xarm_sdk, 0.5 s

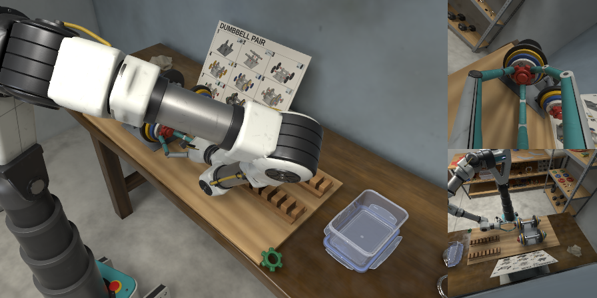R 428 -105 94, 34 93 -17, 91 -27 32, 42, tips 0 -27 200, 23 14 199, -24 15 200. Base. Camera -288 -645 797, 68 33 -66, 43 -90 0
arm.set_servo_cartesian([428.3, -105.4, 94.3, 118.7, -68.9, 132.9])
arm.set_gripper_position(202)
arm.move_thumb(0.0, -26.8, 199.7)
arm.move_index(23.3, 13.5, 199.5)
arm.move_middle(-23.6, 14.9, 199.6)
base.move(0.0, 0.0, 0.0)

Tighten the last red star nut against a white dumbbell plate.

arm.set_servo_cartesian([428.9, -103.6, 94.2, 258.4, -28.3, -14.5])
arm.set_gripper_position(197)
arm.move_thumb(0.0, -26.8, 199.8)
arm.move_index(23.0, 14.1, 199.5)
arm.move_middle(-23.2, 11.9, 199.7)
base.move(0.0, -0.1, 0.0)
